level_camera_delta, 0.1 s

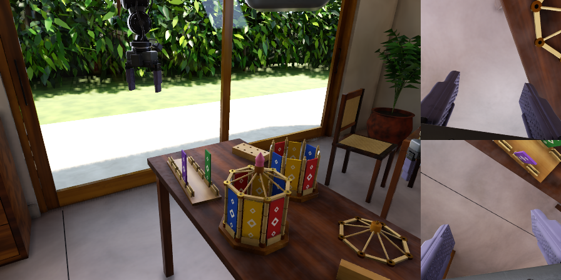R -230 182 935, 0 100 0, 95 0 -31, 94. L 685 431 755, 0 100 0, -100 0 7, 74. Base. Camera 600, 0 38 93, 100 -1 0

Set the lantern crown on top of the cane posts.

R500500500 L454518473500535500500 B500500500
